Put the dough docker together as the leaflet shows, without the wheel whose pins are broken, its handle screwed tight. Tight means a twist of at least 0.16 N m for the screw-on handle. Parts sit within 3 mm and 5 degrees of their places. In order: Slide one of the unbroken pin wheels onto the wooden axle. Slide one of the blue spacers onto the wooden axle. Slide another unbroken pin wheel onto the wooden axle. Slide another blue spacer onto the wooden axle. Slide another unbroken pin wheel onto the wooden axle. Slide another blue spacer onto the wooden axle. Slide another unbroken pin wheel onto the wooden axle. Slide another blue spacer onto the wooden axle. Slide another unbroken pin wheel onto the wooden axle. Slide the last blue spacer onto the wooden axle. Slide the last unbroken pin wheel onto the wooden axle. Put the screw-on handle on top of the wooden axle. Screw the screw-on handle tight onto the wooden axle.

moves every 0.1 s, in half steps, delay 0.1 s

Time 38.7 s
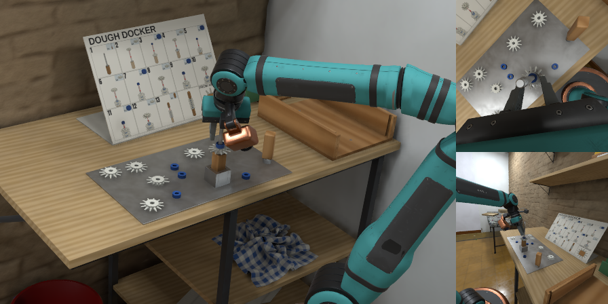C528 R514715665496591541600500509034

R468448438500544500500
R456462446500546500500
R445482464500546500500
R437498478498546500500
R435514494498546500500
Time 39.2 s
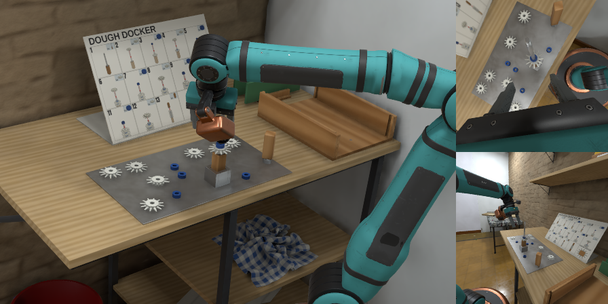C528 R507704652509591540598500478072

R435522504500546500500
R439530513500546500500
R441534520500546500500
R444540527500546500500
R440544532500544500500
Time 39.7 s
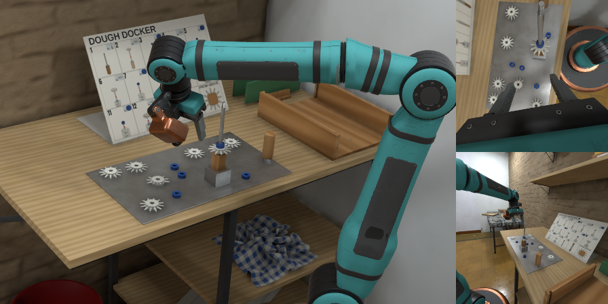C528 R493709654522591534583500445072

R436550540500544500500
R431558546500540500500
R427566554500528500500
R425574561
R429574562
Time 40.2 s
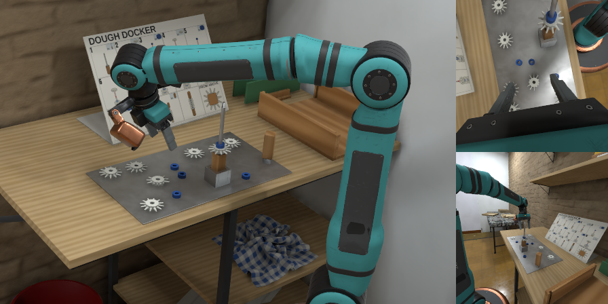C528 R478721663533591525562499421072

R435572560
R450560549
R464548538
R480530522501498502500
R491518512
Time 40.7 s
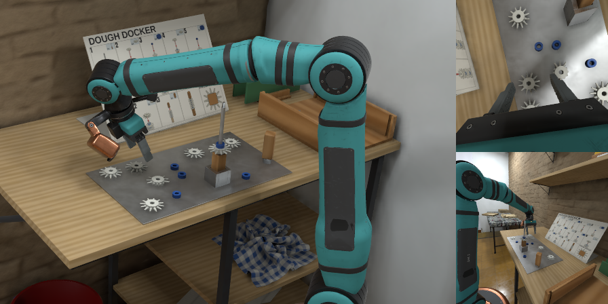C528 R464736675533591524561499420072

hold
hold
hold
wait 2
R502510500500498500500
R502524500
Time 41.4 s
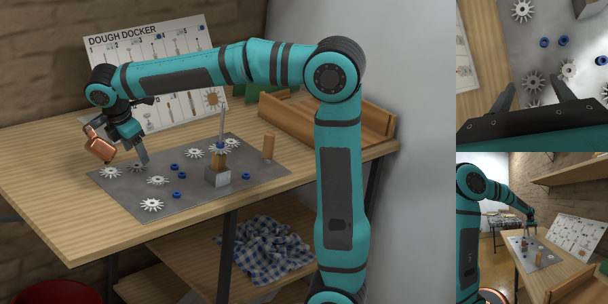C528 R462739676532591525561500421072

R502538500500496500500
R502540500
R504532501
R504520501
R504510501
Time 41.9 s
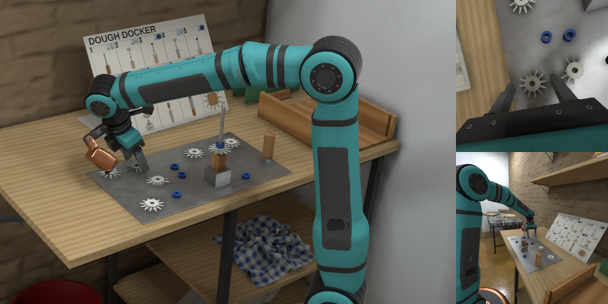C528 R462746677532591525563500422072

R502502499
hold
R502498499500500500460
R502498500500500500460
R502498500500500500460
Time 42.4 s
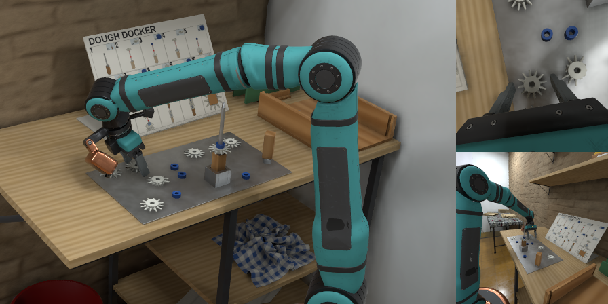C528 R462748677532591526563500422064

R502498500500500500490
R502498500500500500490
R502498499500500500490
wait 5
R504482501
R508464500
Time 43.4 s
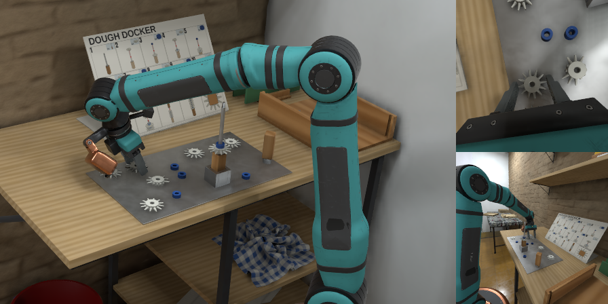C528 R462748677532591526563500422057

R517436498
R528416495
R541398494
R551388492
R560388492
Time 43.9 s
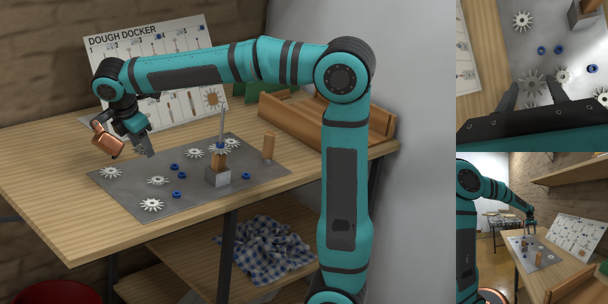C528 R467732676532591526563500422057

R566388490
R571392489
R577396488
R582400488
R588404487
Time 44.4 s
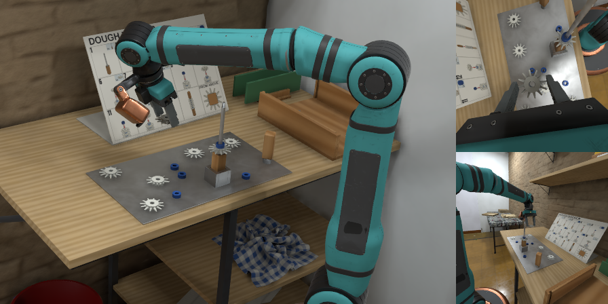C528 R482708674532591526563500422057

R595412485
R601420484
R603438485
R601454484
R586478487
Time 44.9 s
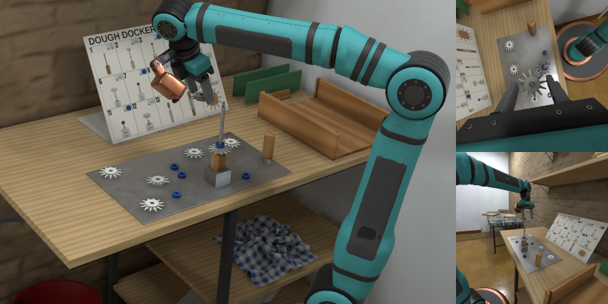C528 R503691671532591525563500422057

R566492490
R543504494
R524504496
R511502497
hold
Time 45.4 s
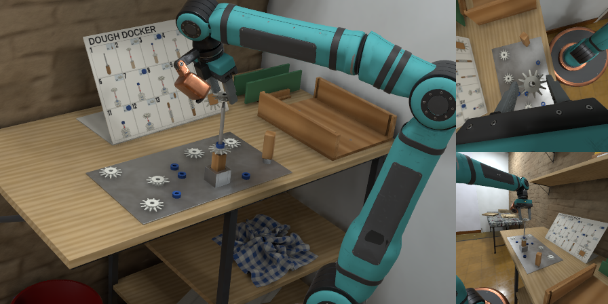C528 R515690669532591526563500422057

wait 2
R500502498
R499506496
R499512496
R500518498
R502524499
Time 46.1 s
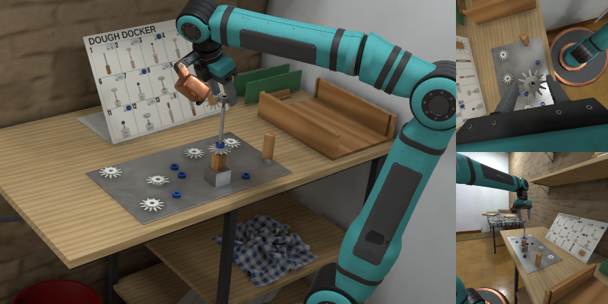C528 R515691669532591526563500422057

R502530499
R502546499
R500562498
R502580499
R500590498
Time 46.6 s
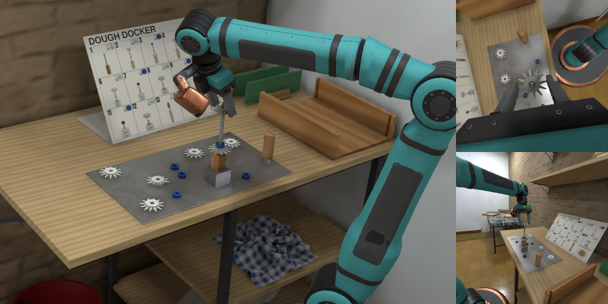C528 R515700669532591525563500422057

R502588499500500502500
R500574498
R502552499
R502532499500500500513
R502514500
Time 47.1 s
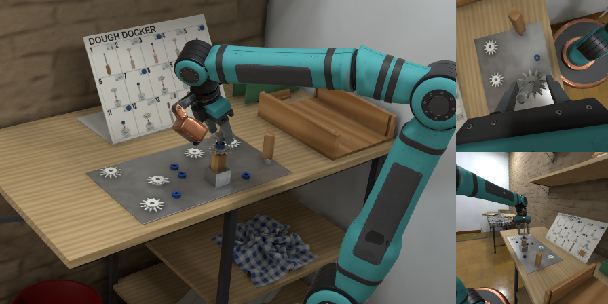C528 R515718669532591525563500422057

hold
hold
R500498498
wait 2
R500484498
R497470495
R486462490500506500500
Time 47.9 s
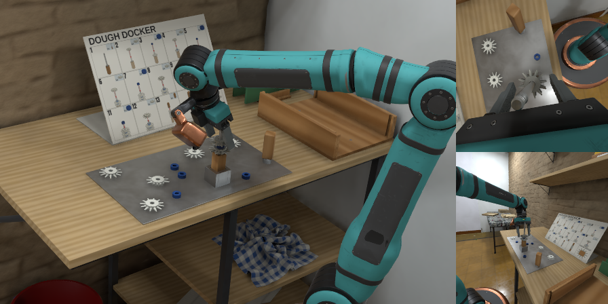C528 R515720669532591525562500422070

R475468485500512500500
R465484485500522500500
R462496486500532500468
R466508489500540500500
R468516494500544500500
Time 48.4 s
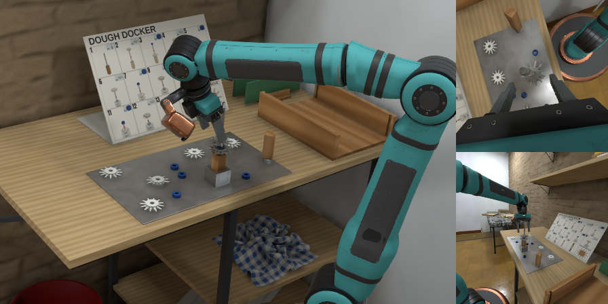C528 R509714666535591521553500415066

R472520495500544500500
R476522498500544500500
R478522499500544500500
R479522501500546502500
R481522501500544502500
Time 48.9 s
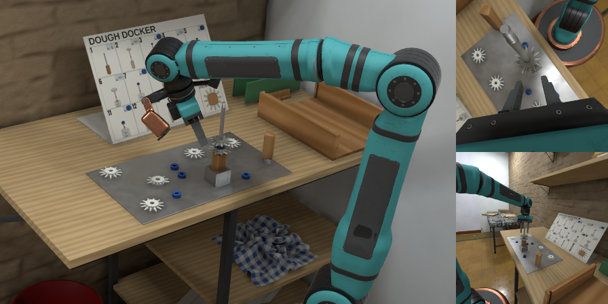C528 R502719665540591509522500402038

R483524504500544500500
R484524504500544500500
R484526504500544500500
R486526505500544500500
R486528505500544500500
